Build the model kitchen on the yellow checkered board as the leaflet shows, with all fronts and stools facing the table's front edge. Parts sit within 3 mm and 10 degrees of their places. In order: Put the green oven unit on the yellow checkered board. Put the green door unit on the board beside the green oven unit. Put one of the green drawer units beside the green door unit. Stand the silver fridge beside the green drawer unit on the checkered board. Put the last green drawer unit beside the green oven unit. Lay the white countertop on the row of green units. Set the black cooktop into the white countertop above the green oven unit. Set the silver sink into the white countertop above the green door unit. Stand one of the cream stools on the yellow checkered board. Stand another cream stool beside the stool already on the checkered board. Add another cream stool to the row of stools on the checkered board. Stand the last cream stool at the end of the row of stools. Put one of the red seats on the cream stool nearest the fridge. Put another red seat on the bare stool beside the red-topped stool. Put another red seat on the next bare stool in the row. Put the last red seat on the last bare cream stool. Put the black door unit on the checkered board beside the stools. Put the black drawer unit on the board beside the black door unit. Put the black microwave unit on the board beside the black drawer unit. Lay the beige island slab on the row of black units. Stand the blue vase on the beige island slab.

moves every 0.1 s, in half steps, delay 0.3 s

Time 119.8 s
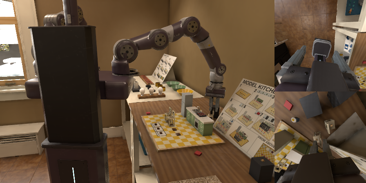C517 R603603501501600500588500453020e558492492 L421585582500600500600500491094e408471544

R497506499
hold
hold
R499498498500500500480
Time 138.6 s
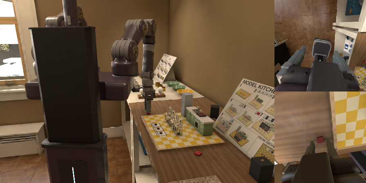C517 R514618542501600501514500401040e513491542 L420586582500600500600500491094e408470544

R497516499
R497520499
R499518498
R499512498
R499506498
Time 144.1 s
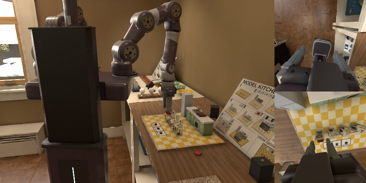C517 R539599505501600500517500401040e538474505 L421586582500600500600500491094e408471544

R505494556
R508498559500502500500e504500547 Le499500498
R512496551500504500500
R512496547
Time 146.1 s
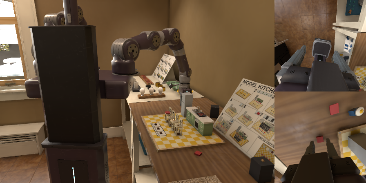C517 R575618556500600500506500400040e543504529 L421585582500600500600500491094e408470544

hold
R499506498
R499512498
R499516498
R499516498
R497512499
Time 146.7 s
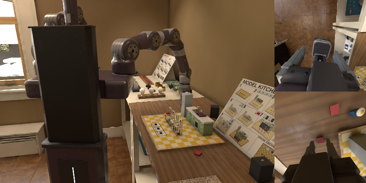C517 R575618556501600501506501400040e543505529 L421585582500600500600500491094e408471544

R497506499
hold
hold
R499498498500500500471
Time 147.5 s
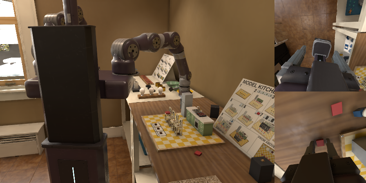C517 R575623556501600501506500400039e544508529 L421585582500600500600500491094e408471544

hold
R495484498
R492468494
R479444484
R462426471
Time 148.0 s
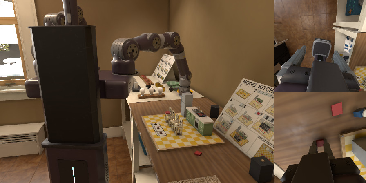C517 R575623556501600500506500400023e544509529 L421586582500600500600500491094e408471544

R443412452500498500500
R429408436499496503500
R421414422499494503500
R422424411
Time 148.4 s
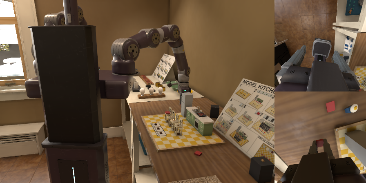C517 R571613553502600501506501400023e542496528 L421586582500600500600500491094e408471544

R429448402497496503500
R437470399497494503500
R448488395
R455496391498496501500
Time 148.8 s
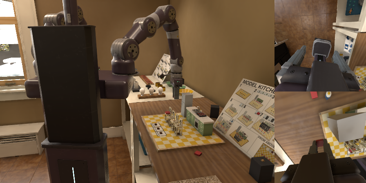C517 R556595539502600502510502400023e534473520 L420586582500600500600500491094e408471544

R465498389498494501500
R474498390
R483498402501496502500
R489498419
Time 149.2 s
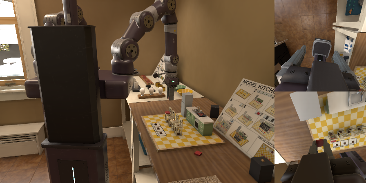C517 R545592518501600501513501401023e533466510 L421586582500600500600500491094e408471544

R495500443497498499500e505502454 Le501500502
R497506461497498499500
R498522477
R499540490
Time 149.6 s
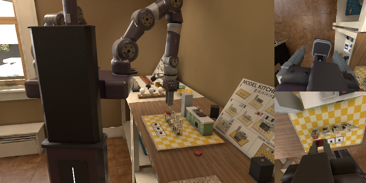C517 R541592497500600502516502401023e538465496 L421585582500600500600500491094e408471544

R499548496
R499546498
R499532498
R497520499
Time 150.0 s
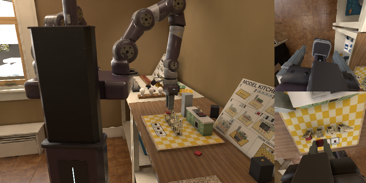C517 R541597492501600500517500401023e542470492 L420585582500600500600500491094e408471544

hold
hold
hold
hold
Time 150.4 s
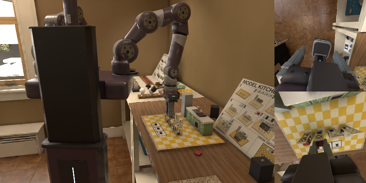C517 R541605492501600500517500401023e547478493 L421585582500600500600500491094e408471544

hold
R502502499
R504506501
R502508499
R500506500
R499506498
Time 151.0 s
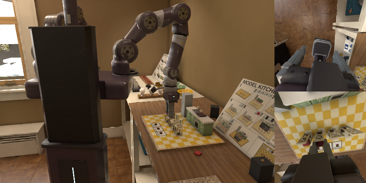C517 R541605492501600500517500401023e547478493 L421585582500600500600500491094e408471544

R497506499
hold
R497500499
hold
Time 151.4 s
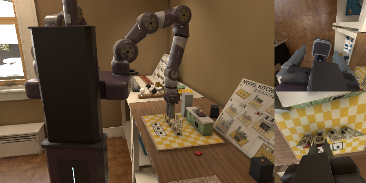C517 R542607492501600500517500401023e548480494 L421586582500600500600500491094e408471544

hold
R497498497500500500513
hold
hold
hold
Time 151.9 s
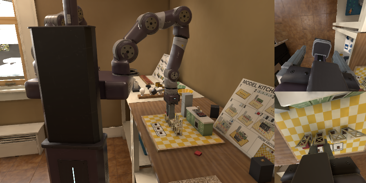C517 R542608492501600500517500401023e548481494 L421586582500600500600500491094e408471544

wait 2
R499484498
R499466498
R497438499
R500420500
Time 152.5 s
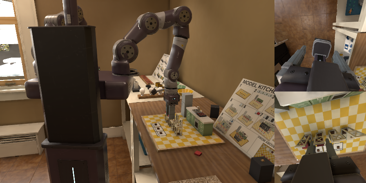C517 R541608492501600500517500401036e548481494 L421586582500600500600500491094e408471544

R512420498
R528432496e468438482 Le499500498
R551458495
R569482497501500502500
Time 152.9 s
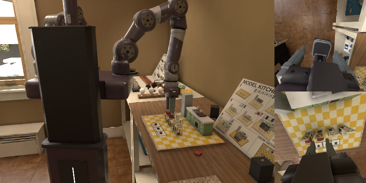C517 R542596492501600500517500401036e541469492 L421586582500600500600500491094e408471544

R583496500
R603498510
R615498521
R619498537
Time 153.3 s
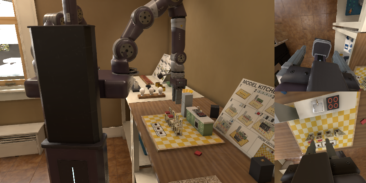C517 R551587491500600500517500401036e537461488 L420586582500600500600500491094e408471544

R611498556499498498500
R599498577
R581498597
R561498612
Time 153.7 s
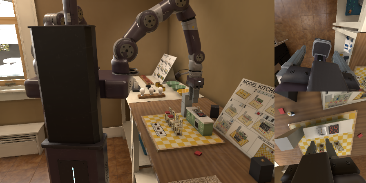C517 R575586495500600500517500401036e544467489 L421585582500600500600500491094e408471544

R542506619
R525522618
R511542609503498497500
R502564590
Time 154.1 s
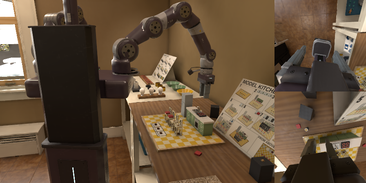C517 R593586514499600499518500402036e549477500 L421585582500600500600500491094e408471544

R498580566
R497586539
R496584518
R496574506
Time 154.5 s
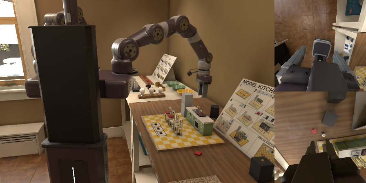C517 R598595537500600500518500402036e551492513 L421586582500600500600500491094e408471544

R496556501
R496538499
R497522499
hold
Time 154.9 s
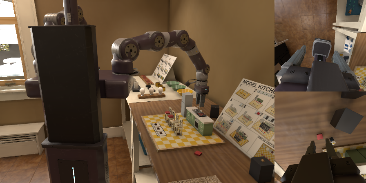C517 R598612543500600500518500402036e552508517 L421585582500600500600500491094e408470544

R497500497
hold
hold
hold
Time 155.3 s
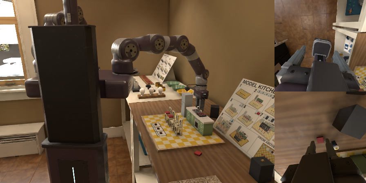C517 R597618543501600501518500402036e553513517 L421586582500600500600500491094e408471544

R497504499
R497512499
R497518499
R499516498500498500500
R497512499
